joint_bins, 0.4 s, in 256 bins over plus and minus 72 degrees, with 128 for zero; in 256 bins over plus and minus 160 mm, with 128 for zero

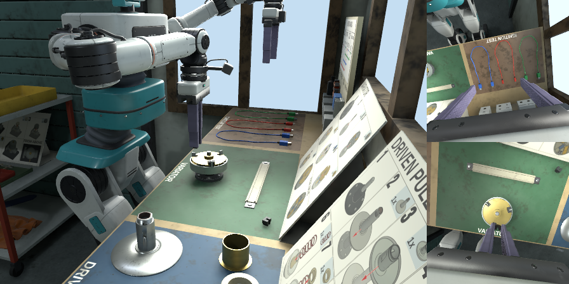R joints 90 46 -86 126 -88 94 75, 353 -160 904, 0 -1 -100, 9 -100 1, 17. L joints 130 50 -110 90 -65 101 -142, 460 301 1081, 0 0 -100, 0 100 0, 128. Torso joints 318. Base. Camera 680 -951 1217, -31 89 -35, 94 33 0

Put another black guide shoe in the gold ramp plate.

125 126 126 129 124 125 137 1 128 128 128 128 128 128 128 255 128 128 128 128
